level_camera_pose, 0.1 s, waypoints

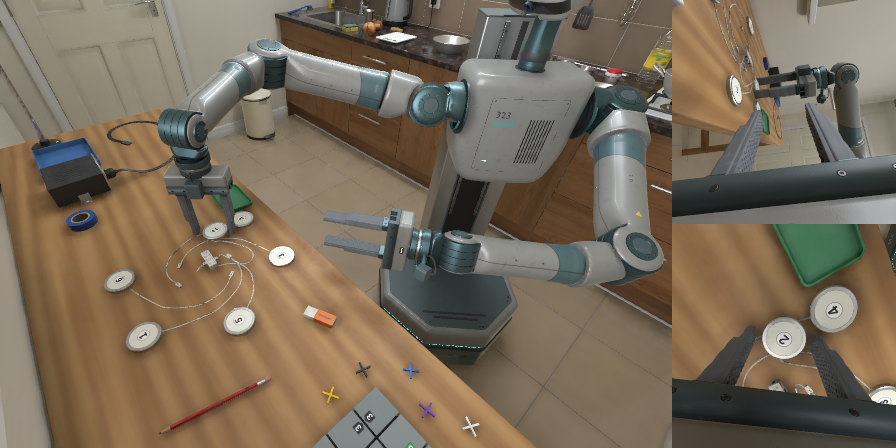R -289 556 606, 0 100 0, 100 0 1, 76. L -5 478 522, -97 0 25, 0 -100 0, 58. Camera 574, 1 66 75, 100 -1 0
R428639402500600500600500501076 L499619381403500525500400500058

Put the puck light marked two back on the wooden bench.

R428639401500600500600500502076 L499619380403501525499400500058
